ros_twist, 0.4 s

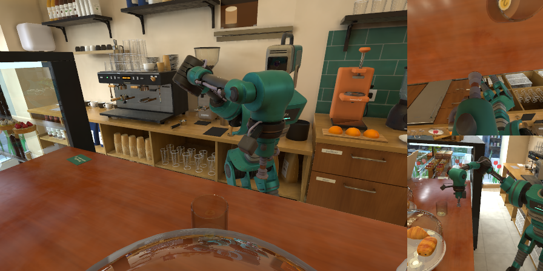R 456 -344 102, 0 1 -100, -64 -77 -1, 0. Camera 783 -589 345, -88 31 -35, 33 94 -2

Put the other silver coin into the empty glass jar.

twist: {linear: {x: 0.040, y: -0.217, z: 0.023}, angular: {x: 0.00, y: 0.00, z: 0.00}}
gripper: {position: 0.000}
